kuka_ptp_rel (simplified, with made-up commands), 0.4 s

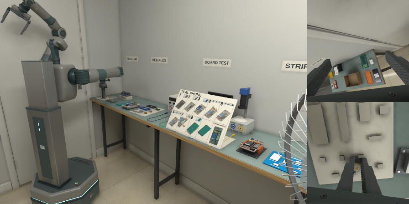R joints 92 13 -102 83 -87 79 -80, 644 -9 838, 0 0 -100, -50 -86 0, 15. L joints 145 -8 -1 92 -147 -105 -118, -22 337 1539, -19 64 -75, 64 -49 -59, 128. Torso joints 641. Base. Camera -1104 -1291 1345, 90 34 -26, 36 -93 0

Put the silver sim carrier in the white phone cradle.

R: PTP_REL {A1 1.53, A2 0.60, A3 0.89, A4 0.81, A5 1.23, A6 1.36, A7 0.49}
R: GRIP(9.5)
L: PTP_REL {A1 0.06, A2 0.00, A3 0.00, A4 0.01, A5 0.00, A6 0.03, A7 -0.03}
